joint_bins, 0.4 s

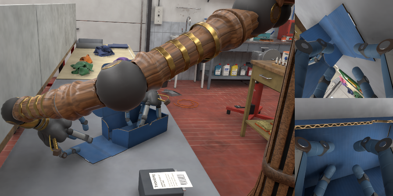R joints 33 59 -105 112 54 -69 51, 523 95 31, 7 35 -93, 83 50 25, 63, tips 0 -41 178, 41 0 179, 0 42 179, -41 0 179. L joints 69 70 -105 70 128 -81 -98, 607 392 65, -16 -78 -60, -7 62 -78, 64, tips 0 41 179, 42 0 179, 0 -42 179, -42 0 179. Torso joints 381. Base. Camera -51 1076 558, 46 -83 -33, -86 -50 6

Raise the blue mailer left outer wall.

128 128 128 128 128 128 128 96 128 128 128 128 128 128 128 128 128 127 129 128 121 128 129 114 130 123 131 83 128 128 128 128 128 128 128 128 128 128 128 128 128 128 128 128
